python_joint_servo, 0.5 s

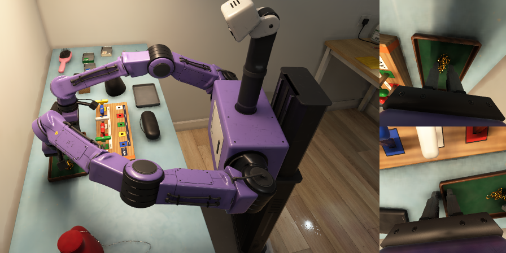R joints 124 -14 -2 53 34 -84 17, 644 -137 20, 0 0 -100, -24 97 0, 22. L joints 105 11 73 55 -36 -86 -15, 637 8 33, 8 -29 -96, 98 17 3, 22. Torso joints 561. Base. Camera 296 670 768, -8 -75 -66, -100 6 6
right.servo_j([2.169, -0.236, -0.042, 0.927, 0.600, -1.465, 0.294])
right.gripper.move(0.022)
left.servo_j([1.826, 0.184, 1.276, 0.965, -0.620, -1.502, -0.261])
left.gripper.move(0.022)
torso.move(0.561)
base.move(0.000, 0.000, 0.000)

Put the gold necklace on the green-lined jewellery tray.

right.servo_j([2.183, -0.235, -0.039, 0.925, 0.604, -1.482, 0.301])
left.servo_j([1.960, 0.264, 1.323, 1.041, -0.518, -1.659, -0.166])
left.gripper.move(0.058)
